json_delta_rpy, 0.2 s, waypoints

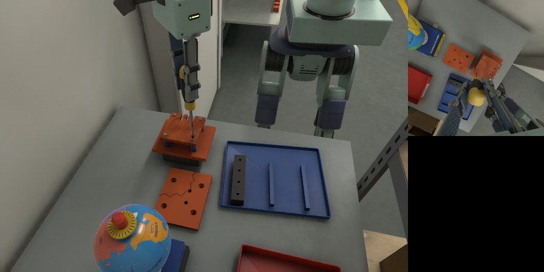R 488 -347 262, 1 -1 -100, -79 -62 0, 32. Base. Camera 902 -241 589, -65 -12 -75, -15 99 -3

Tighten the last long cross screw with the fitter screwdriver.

{"arm": {"position": {"x": -1.9, "y": -1.2, "z": -2.0}, "rotation": {"roll": 0.5, "pitch": -0.1, "yaw": -26.0}, "grip": 0.17}, "base": {"forward": -0.4, "left": -0.1, "turn_left": 0.0}}
